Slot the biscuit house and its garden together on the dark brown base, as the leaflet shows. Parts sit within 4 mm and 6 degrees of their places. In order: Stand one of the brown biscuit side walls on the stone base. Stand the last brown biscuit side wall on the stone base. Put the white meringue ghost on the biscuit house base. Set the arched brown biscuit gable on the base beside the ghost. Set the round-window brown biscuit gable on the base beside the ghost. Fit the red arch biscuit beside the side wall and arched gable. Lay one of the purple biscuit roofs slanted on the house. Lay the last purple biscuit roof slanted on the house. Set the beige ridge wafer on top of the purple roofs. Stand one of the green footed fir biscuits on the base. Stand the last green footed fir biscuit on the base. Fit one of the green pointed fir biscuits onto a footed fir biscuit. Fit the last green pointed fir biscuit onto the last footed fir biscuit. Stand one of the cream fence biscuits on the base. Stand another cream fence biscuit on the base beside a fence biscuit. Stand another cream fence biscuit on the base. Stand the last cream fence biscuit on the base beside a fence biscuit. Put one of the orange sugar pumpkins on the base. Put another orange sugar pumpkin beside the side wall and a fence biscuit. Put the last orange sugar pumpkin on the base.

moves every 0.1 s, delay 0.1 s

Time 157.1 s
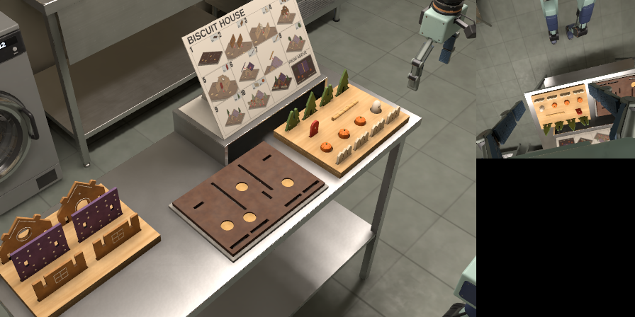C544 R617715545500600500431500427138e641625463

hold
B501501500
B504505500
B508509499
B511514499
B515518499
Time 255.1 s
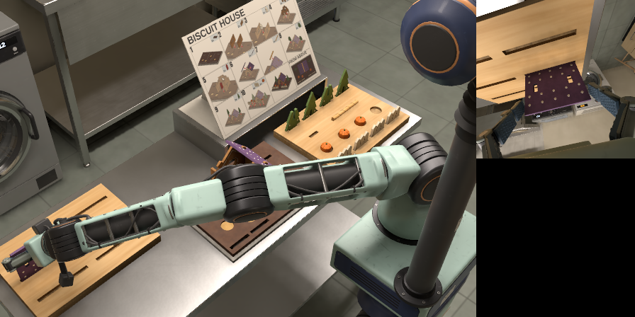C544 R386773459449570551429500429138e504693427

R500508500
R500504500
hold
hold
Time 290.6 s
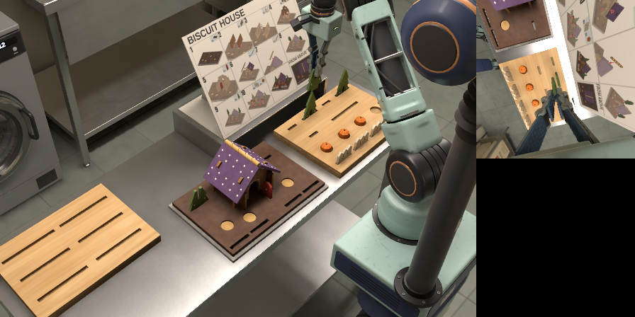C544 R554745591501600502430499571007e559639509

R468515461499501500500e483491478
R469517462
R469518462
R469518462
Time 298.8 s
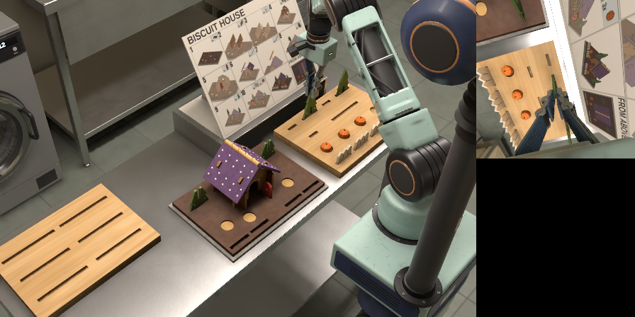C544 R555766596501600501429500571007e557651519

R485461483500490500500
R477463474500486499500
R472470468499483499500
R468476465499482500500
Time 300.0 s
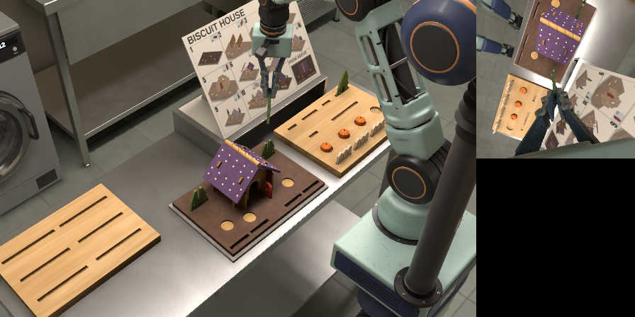C544 R520736556500600501400500508007e557625486

R465492461500482500500
R464493461500482500500
R465494461499482500500
R465497461499482500500
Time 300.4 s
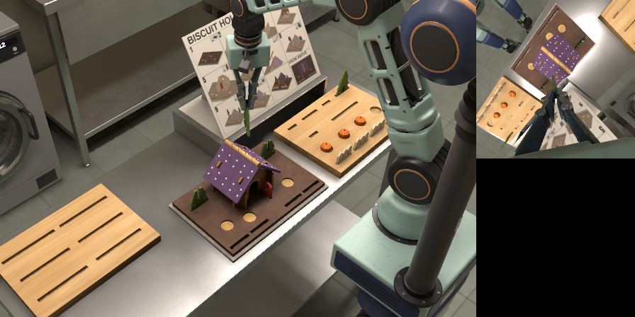C544 R504732539500600501402500481007e556622478

R465500462500482500500
R464504461500481500500
R465508462499482500500
R468516466499483501500
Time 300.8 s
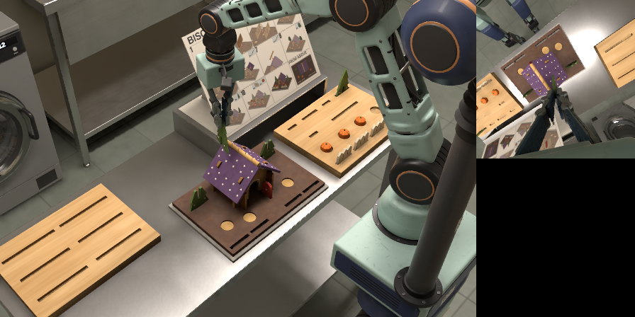C544 R489732522500600501411501454007e553622474

R472524469500483501500
R480531477500487501500
R486533485500492500500
R493527493500495500500
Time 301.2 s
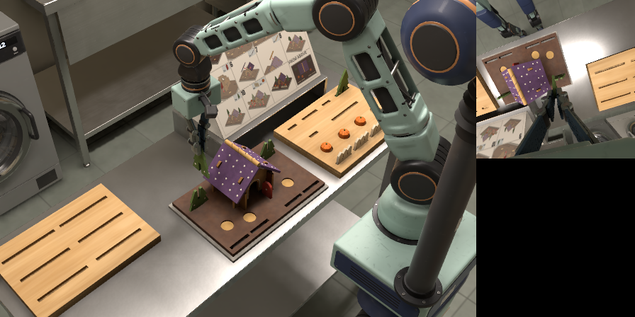C544 R477742508500600501425500434007e545626473

R497518497
R500510499
R500505500
R500502501e499501498
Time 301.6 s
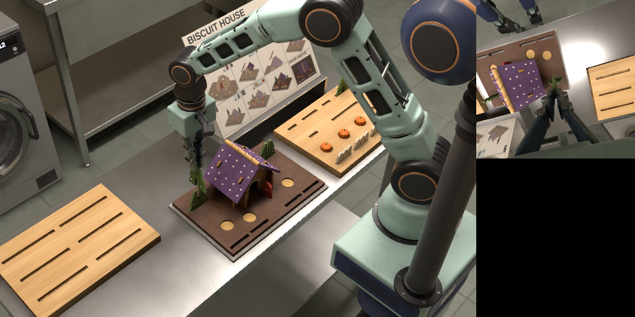C544 R475750506500600501428501431007e540630474

Re499500497
hold
hold
hold
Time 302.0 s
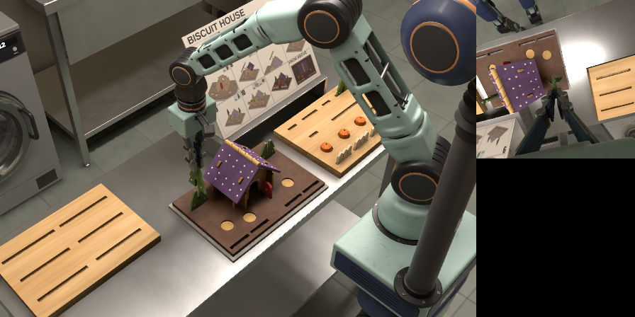C544 R475751506500600501428500431007e540630473

R500501500499500501500
R501502500498500501500
R501503500
R501504500
R500505499
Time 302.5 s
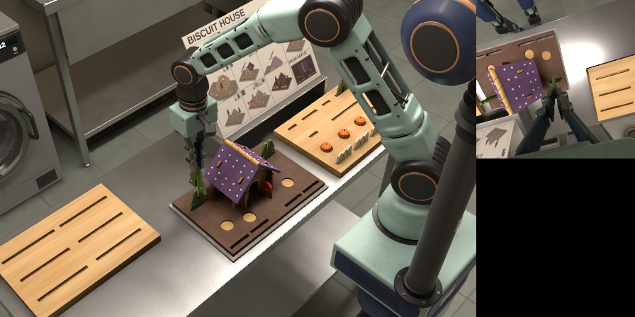C544 R475752506499600499427498431007e540630474

R500505500
R500506500
R500506500
R500506500
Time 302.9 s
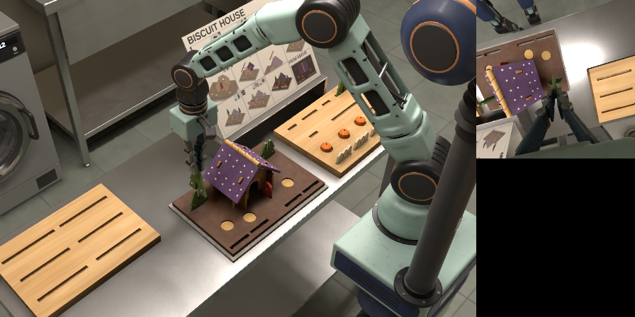C544 R475754506499600499428499431007e539631475

R500505500
R500505500
R500505500
R500506500
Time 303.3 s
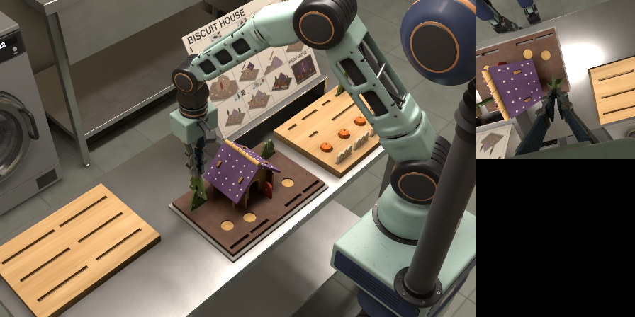C544 R475757506499600499428499431007e538632475

R500506500
R500505500
R500505500
R500506500
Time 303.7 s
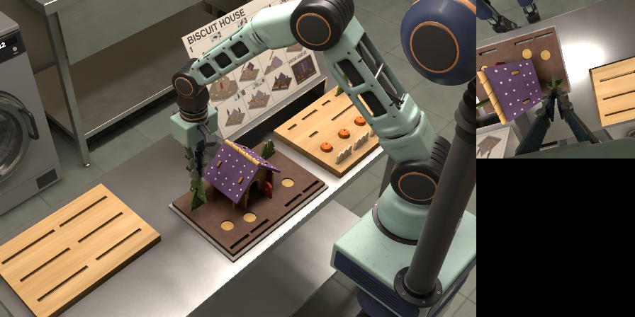C544 R475759506499600499428499431007e537633476

R500506500
R500506500
R499505500
R499505500
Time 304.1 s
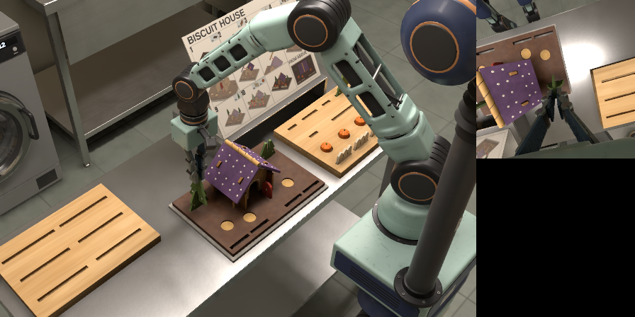C544 R475762506499600499428499431007e536634476

R500505500
R500506500
R500506500
R500505500
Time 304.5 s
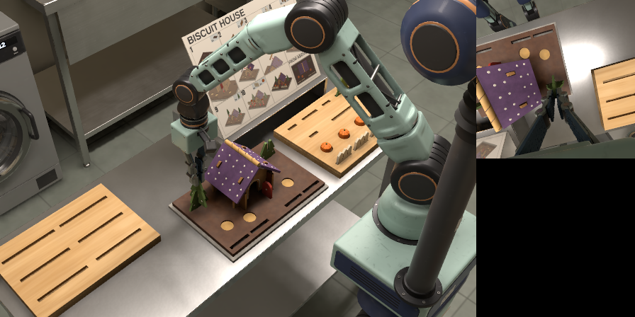C544 R475764506499600499428499431007e535635477

R500505500
R500506500
R500506500
R500504500
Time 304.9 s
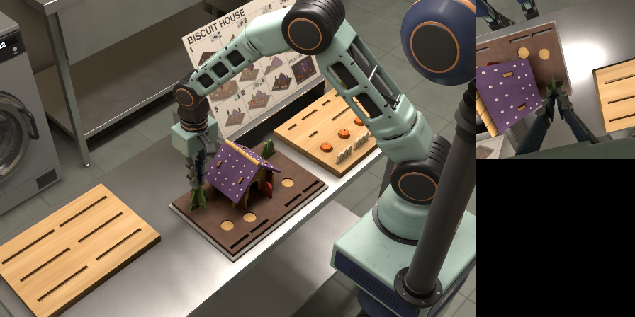C544 R475767506499600499428499431007e534636477

R500503500
hold
hold
hold
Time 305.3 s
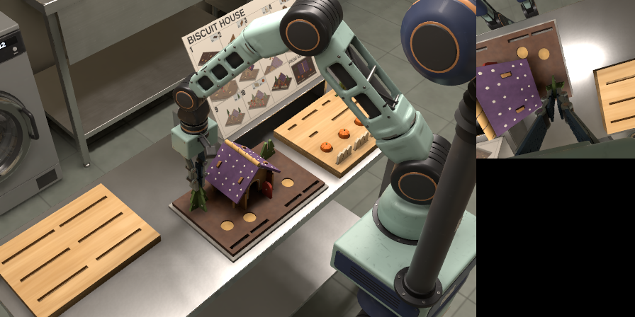C544 R475768506499600499428499431007e533637478

R500500500500500500510
hold
hold
hold
hold
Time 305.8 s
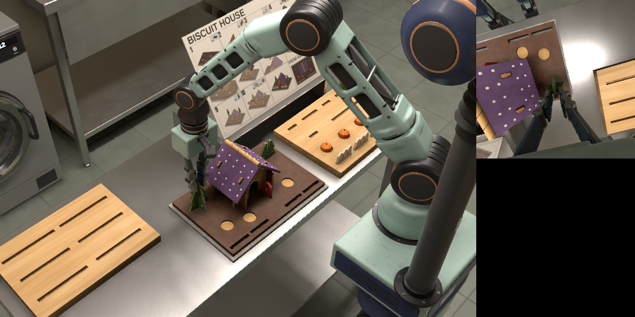C544 R475768506499600499428499431017e533637478

hold
R500496500
R500490500
R501481500
R502473502500500500509
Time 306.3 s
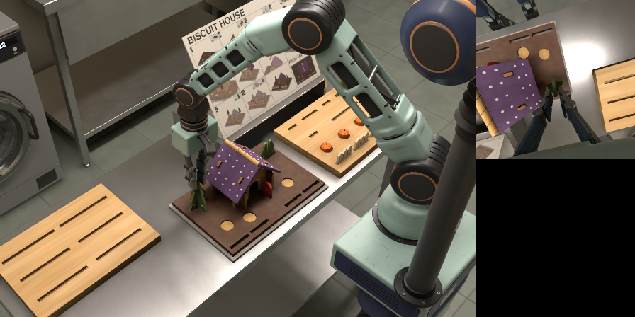C544 R475765506499600499428499431017e534636477

R508468509500502500500
R516468518500505500500
R526476527499509500500
R533484535499513499500
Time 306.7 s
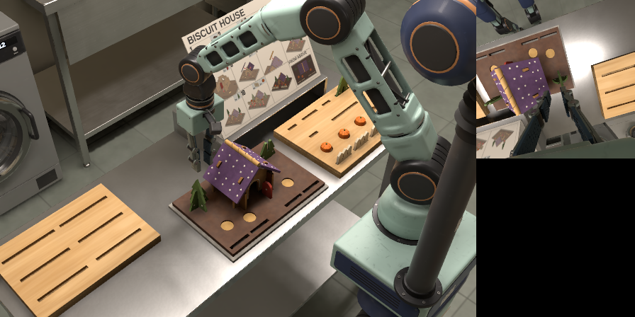C544 R480752512498600499424498435026e541630476

R536492540500515499500
R536497539500515499500
R537500540500516500500
R537501540500516500500
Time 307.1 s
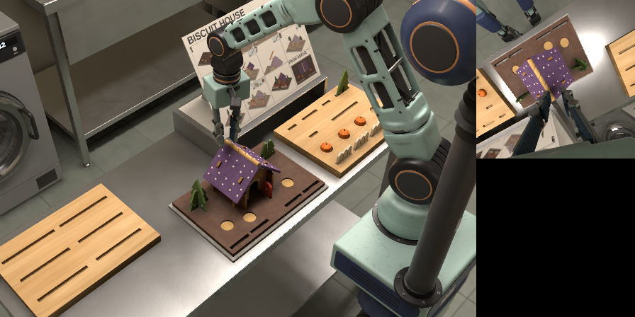C544 R496749529499600499411498454026e549626480

R537501540500516499500
R536501539500516499500
R537501540501516499500
R537501540501515500500
